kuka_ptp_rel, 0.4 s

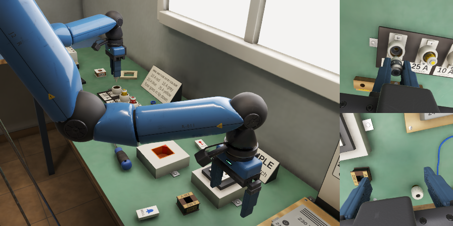R joints 30 19 81 0 -100 -30, 487 -451 121, 0 0 -100, 0 -100 0, 94. L joints 16 23 73 0 -96 -17, 554 352 110, 0 0 -100, -1 -100 0, 21. Torso joints 845. Base. Camera 73 -800 635, 48 72 -50, 84 -53 4

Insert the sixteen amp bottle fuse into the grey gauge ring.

R: PTP_REL {A1 0.06, A2 -0.06, A3 0.11, A4 0.03, A5 -0.03, A6 -0.06}
L: PTP_REL {A1 -0.03, A2 0.57, A3 -7.29, A4 0.00, A5 6.76, A6 0.02}
L: GRIP(0.0)
